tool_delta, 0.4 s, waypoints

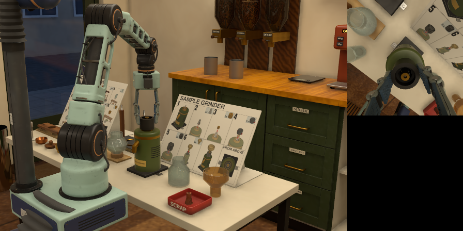R -103 438 1595, 0 100 0, 97 0 23, 56. Base. Camera 656, 0 26 97, 100 0 0

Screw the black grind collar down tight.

R499501499501500546511 B500500500
